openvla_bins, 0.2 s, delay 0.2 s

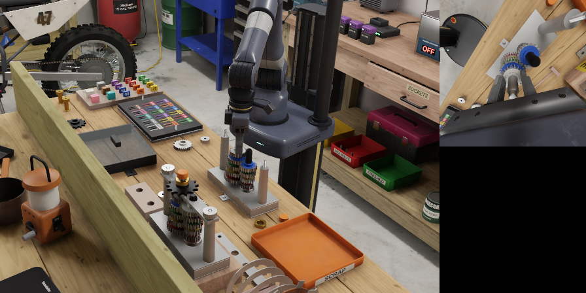R 56 0 1667, -3 87 48, -3 48 -87, 34. Base. Camera 959, 3 -87 -49

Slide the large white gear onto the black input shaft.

127 100 116 128 127 128 78 128 128 128
